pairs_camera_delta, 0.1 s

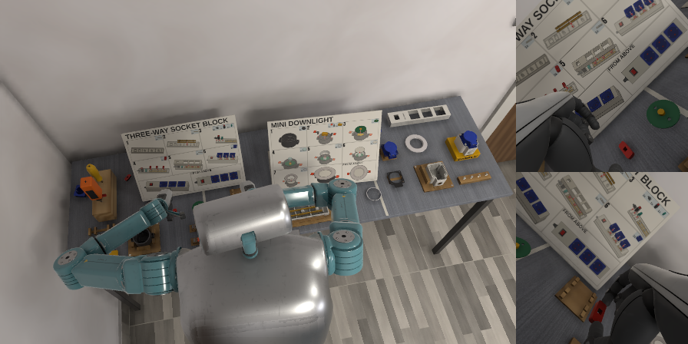R -37 106 1560, 4 49 87, -21 -85 49, 15, tips 17 26 107, 18 66 108, 6 45 62. L -324 136 1573, 5 50 87, 12 86 -50, 34, tips 16 -11 115, 16 -78 109, 6 -44 74. Base. Camera 1498, -4 -49 -87

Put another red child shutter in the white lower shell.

R: position x=+59 y=+0 z=-2 rotation rx=+0.2 ry=+0.6 rz=+0.2 grip=-15 thumb thumb_x=+0 thumb_y=+3 thumb_z=-2 index index_x=+1 index_y=-6 index_z=-2 middle middle_x=+0 middle_y=+0 middle_z=+0 | L: position x=+4 y=+10 z=+28 rotation rx=-0.2 ry=-4.5 rz=-7.1 grip=-9 thumb thumb_x=+0 thumb_y=-7 thumb_z=-5 index index_x=+1 index_y=+5 index_z=-2 middle middle_x=+0 middle_y=+0 middle_z=+0 | base forward=+0 left=+0 turn_left=+0.0
